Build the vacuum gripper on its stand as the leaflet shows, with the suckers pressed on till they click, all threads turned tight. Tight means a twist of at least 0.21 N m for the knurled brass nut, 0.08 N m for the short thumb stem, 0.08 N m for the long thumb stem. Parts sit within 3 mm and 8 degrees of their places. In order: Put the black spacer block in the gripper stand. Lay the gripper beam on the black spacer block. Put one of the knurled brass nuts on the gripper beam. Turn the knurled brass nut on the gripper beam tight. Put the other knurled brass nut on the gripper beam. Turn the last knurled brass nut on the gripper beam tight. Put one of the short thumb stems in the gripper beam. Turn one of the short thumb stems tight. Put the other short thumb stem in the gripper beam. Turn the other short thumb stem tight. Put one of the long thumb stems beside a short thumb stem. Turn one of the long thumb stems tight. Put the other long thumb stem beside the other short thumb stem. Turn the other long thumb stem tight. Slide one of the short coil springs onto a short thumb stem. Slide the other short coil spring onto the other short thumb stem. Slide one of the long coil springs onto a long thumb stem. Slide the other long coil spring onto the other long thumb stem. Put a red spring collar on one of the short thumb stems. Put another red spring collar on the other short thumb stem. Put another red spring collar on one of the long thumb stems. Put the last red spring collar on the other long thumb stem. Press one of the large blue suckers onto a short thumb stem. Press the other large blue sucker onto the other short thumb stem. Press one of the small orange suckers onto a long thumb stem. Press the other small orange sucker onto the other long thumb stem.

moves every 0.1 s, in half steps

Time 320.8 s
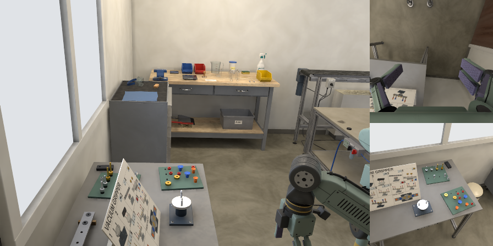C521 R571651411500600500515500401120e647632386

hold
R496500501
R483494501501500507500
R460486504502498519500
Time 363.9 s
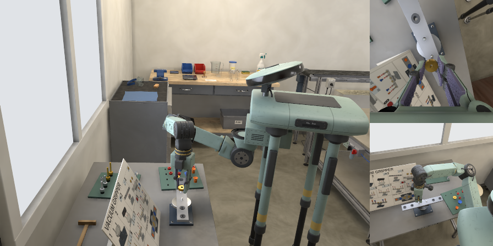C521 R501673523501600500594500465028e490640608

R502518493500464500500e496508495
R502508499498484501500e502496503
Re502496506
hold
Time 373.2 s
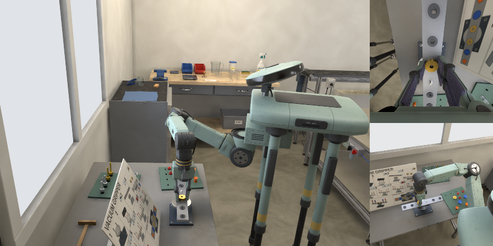C521 R502685523500600500400500503028e493635613

R498500501500616500500e499504498
R498500501500616500500e500500500
R498500501500614500500e501498502
R498500501500614500500e503494500
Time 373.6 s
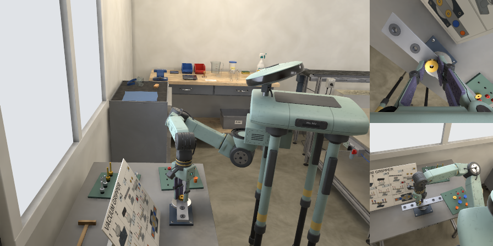C521 R502685523499600500435500576028e493634612

R498500501500616500500e500500500
R498500501500614500500e501496502
R498500501500614500500e497506500
R498500501500614500500e502496503
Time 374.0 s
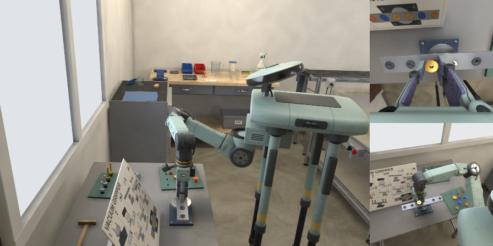C521 R502685523499600500501500600028e493634612

R498500501500612500500e500502503
R498500501500616500500e505490503
R498500501500608500500
R498500501500568500500
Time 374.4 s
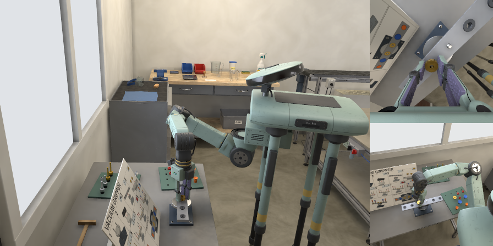C521 R502685523500600501572500569028e495632612

R500500500500528500500
hold
hold
R500500500500494500510
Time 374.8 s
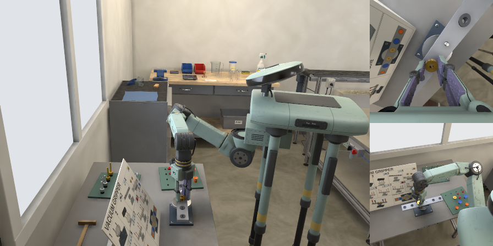C521 R502685523500600501580500560028e495630613

R500500500500480500508
R500500500500444500500e484530500
R500498500500408500500
R500500500500390500500
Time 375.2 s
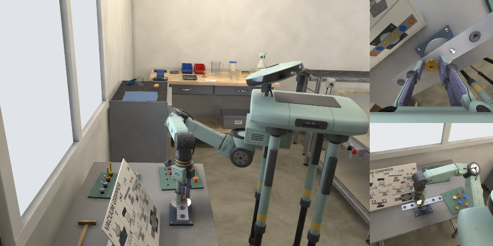C521 R501685523500600500544500590036e493635612

R500500500500386500500
R500500500500388500500e481548489
R500500500500388500500e492522496
R500502500500386500500
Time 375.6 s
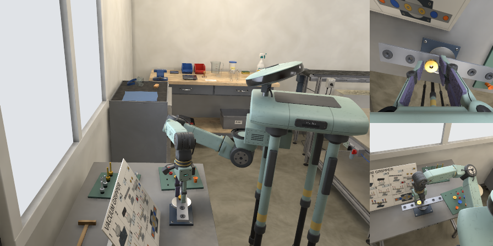C521 R501685523500600500474500596036e490643611

R501500502500386500500e502494503
R500500500500386500500
R500500500500386500500e502492503
R500502500500386500500e500502500
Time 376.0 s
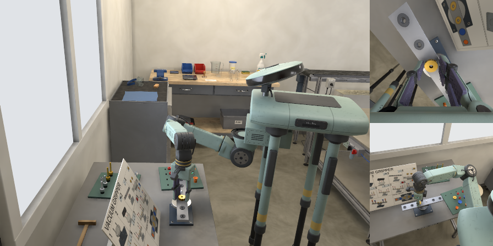C521 R502685523500600500412500547036e490643611

R500500500500384500500e504490505
R500500500500386500500
R500498500500386500500e501494502
R500500500500386500500e500500500
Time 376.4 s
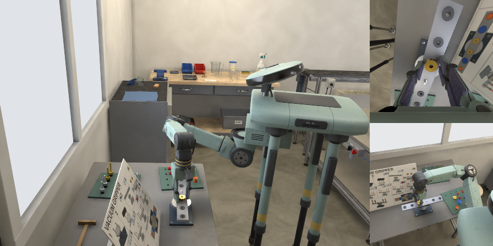C521 R502685523500600500409500458036e490643611

R500500500500386500500e502492503
R500500500500384500500e499504498
R500500500500386500500e502494503
R500500500500386500500e499504498
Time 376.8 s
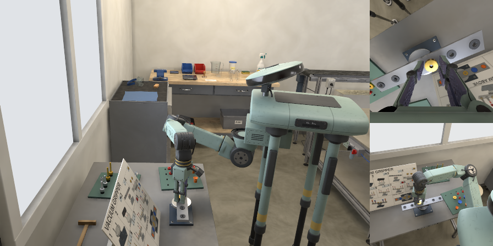C521 R502685523500600500470500405036e490643611

R500500500500386500500e501496502
R500500500500386500500e498506497
R500500500500388500500e499502498
R500500500500386500500e498506497
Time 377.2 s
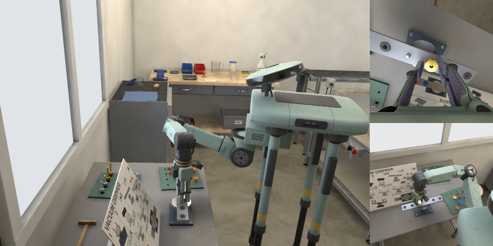C521 R502685523501600500549500413036e490643611

R500500500500386500500e500500500
R500500500500386500500e500500500
R500500500500394500464
R500500500500440500500
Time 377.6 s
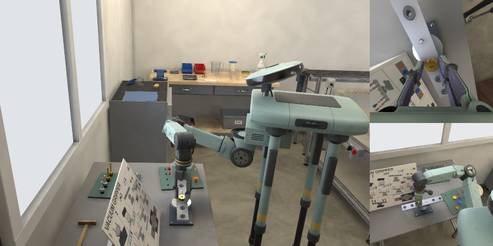C521 R502685523501600500596500471034e489644610

R500502500500492500500
R500500500500550500500
R500500500500592500500
R500500500500612500500
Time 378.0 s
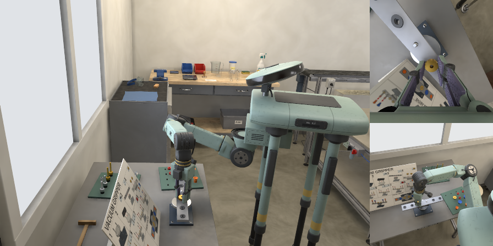C521 R502685523501600500576499435028e490642611

R500500500501616502500e522446511
R500500500500616500500
R500500500500612500500e510480503
R500500500500614500500e499504498
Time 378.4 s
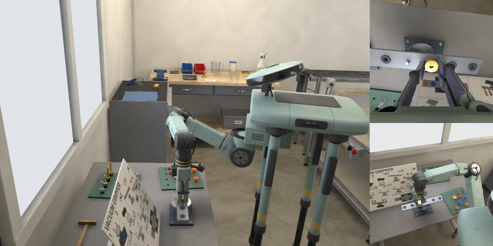C521 R502685523500600500503500400028e493634613

R500500500500612500500e497506500
R499500498500614500500e496508498
R497500500500616500500e503496500
R497500500500614500500e500500500
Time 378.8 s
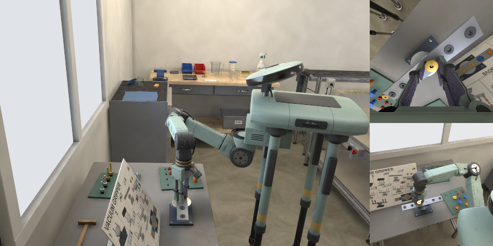C521 R502685523500600500429500429028e493635613

R497500500500614500500e500500500
R497500500500614500500e497504500
R498500501500614500500e503496500
R498500501500616500500e501498502
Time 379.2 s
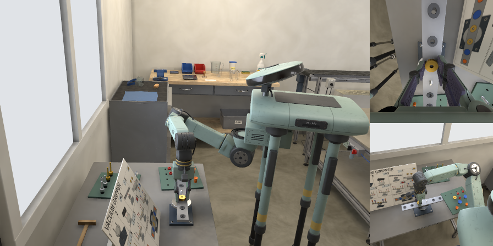C521 R502685523500600499400500503028e493635613

R498500501500616500500e503494500
R498500501500614500500e500498500
R498500501500616500500e499504498
R498500501500612500500e500500500
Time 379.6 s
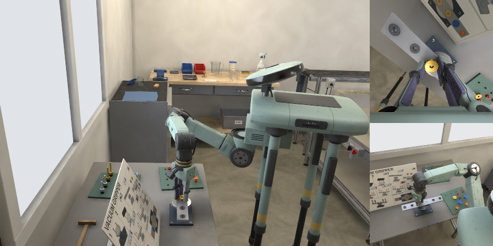C521 R502685523499600500435500576028e493634613

R498500501500616500500e500500500
R498500501500614500500e501496502
R498500501499614498500e497506500
R498500501499614498500e502496503
